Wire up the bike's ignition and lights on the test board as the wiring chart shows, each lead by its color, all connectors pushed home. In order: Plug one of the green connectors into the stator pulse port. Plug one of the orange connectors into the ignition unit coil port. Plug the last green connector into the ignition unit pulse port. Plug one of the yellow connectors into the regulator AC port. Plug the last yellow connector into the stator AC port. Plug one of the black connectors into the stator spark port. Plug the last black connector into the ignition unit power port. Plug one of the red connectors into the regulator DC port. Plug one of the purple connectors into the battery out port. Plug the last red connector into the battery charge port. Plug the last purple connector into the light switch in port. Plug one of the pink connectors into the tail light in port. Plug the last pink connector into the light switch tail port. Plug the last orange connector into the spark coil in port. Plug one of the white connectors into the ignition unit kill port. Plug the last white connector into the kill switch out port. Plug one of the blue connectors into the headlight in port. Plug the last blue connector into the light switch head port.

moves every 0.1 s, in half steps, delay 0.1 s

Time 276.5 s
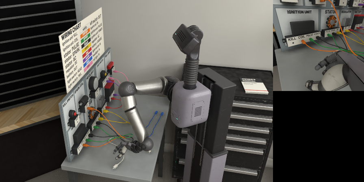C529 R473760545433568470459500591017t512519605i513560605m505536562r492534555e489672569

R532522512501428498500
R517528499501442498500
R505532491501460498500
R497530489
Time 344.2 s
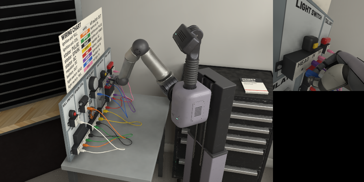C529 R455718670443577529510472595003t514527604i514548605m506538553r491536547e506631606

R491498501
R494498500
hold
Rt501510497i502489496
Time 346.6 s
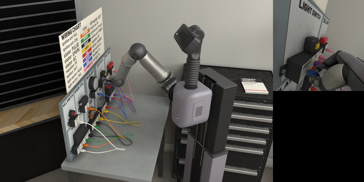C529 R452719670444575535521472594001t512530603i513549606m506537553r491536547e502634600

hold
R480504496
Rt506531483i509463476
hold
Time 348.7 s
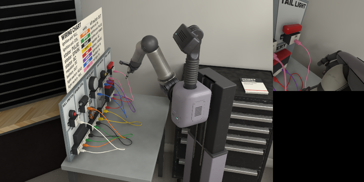C529 R489707686466593514520492598042t513502605i513576606m505536562r492534555e517624599

R567470515485504481500
R550482514491502489500
hold
R514496502497500497500
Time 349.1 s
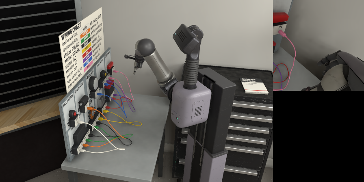C529 R501702688478597506522499598042t513502605i513576606m505536562r492534555e513626596

hold
hold
hold
hold
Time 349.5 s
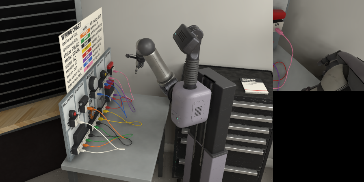C529 R502701689480598504522500598042t513502605i513576606m505536562r492534555e514626597

hold
hold
hold
hold
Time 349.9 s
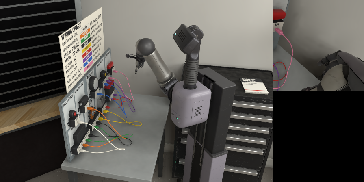C529 R502702689480598504522500598042t513502605i513576606m505536562r492534555e514626597

hold
hold
hold
hold
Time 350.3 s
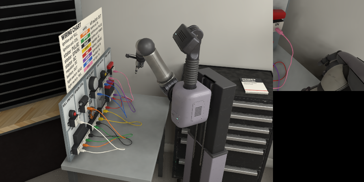C529 R502702689480598504522500598042t513502605i513576606m505536562r492534555e514626597

done
